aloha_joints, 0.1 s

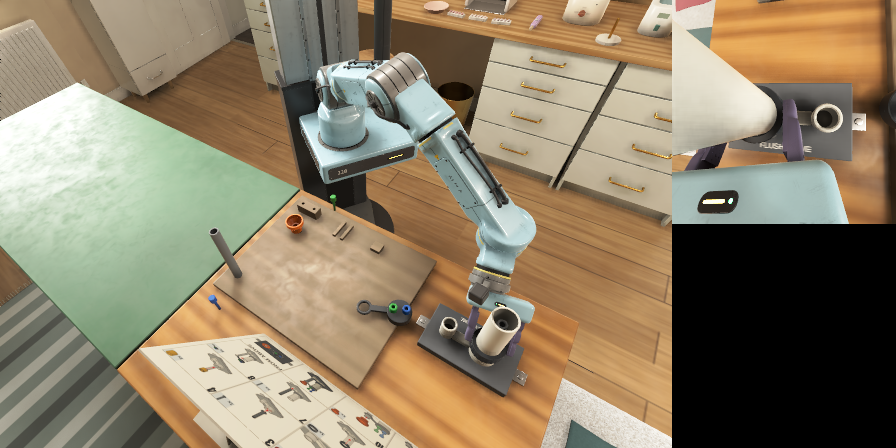R joints 1 59 20 71 -104 59 -87, 804 -4 64, 58 -53 -62, -68 -74 0, 58. Torso joints 476. Camera 978 -270 701, -62 14 -77, 31 95 -8
[0.025, 1.031, 0.353, 1.236, -1.821, 1.037, -1.517, 0.81, 0.476]

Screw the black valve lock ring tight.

[-0.068, 1.115, 0.297, 1.022, -1.706, 1.314, -1.600, 0.67, 0.476]
